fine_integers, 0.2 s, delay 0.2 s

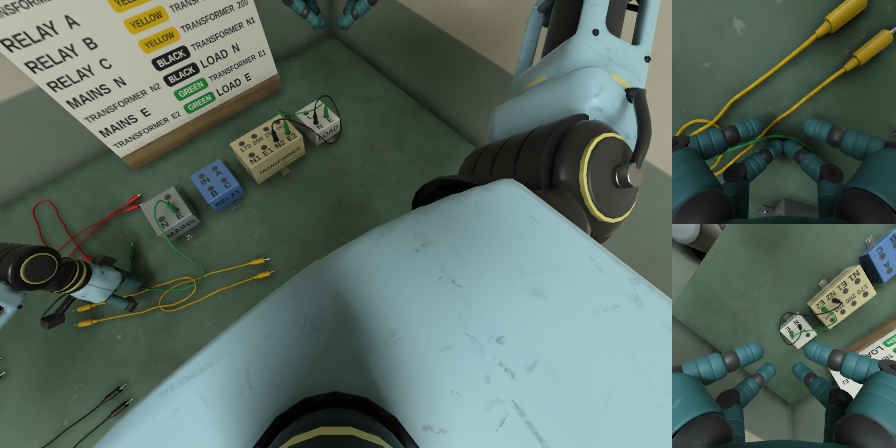R 459 -333 330, 0 -1 -100, 68 73 -1, 33, tips 19 -24 109, 19 24 109, -19 17 131, -19 -17 131. L 456 261 13, 0 0 -100, 91 42 0, 32, tips 19 24 109, 19 -24 109, -19 -7 130, -19 6 130. Base. Head -40 68. Camera 97 -38 596, 29 -24 -93, -64 -76 0
45897,-33264,33035,11440,29256,-102,3253,1857,-2433,10893,1857,2440,10933,-1857,1686,13077,-1857,-1655,13074,45643,26063,1344,16875,26459,-38,3196,1857,2394,10942,1857,-2422,10916,-1857,-697,12961,-1857,628,12961,0,0,0,-6998,11802

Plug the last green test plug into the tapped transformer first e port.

45922,-33181,33058,11440,29255,-113,3252,1857,-2438,10898,1857,2447,10939,-1857,1678,13081,-1857,-1568,13001,45867,24894,3202,16927,26543,-26,3190,1857,2400,10947,1857,-2438,10925,-1857,-502,12896,-1857,478,12936,-2,-9,-4,-7002,11798
